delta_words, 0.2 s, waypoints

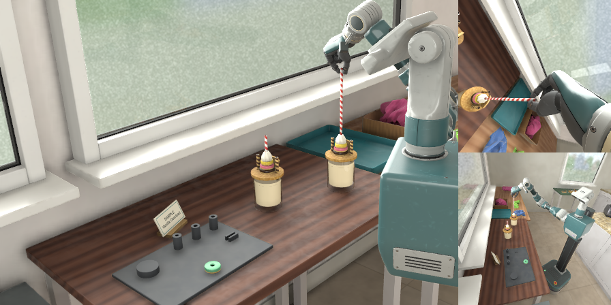R 314 420 1679, 27 88 39, -78 -4 63, 0, tips 15 36 125, 16 56 125, 6 43 72, -10 40 64, -21 39 58. Base. Camera 816, -2 37 93, 100 6 0

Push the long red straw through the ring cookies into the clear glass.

R down 11t500501500i500498500m500500500r500500500l501500500
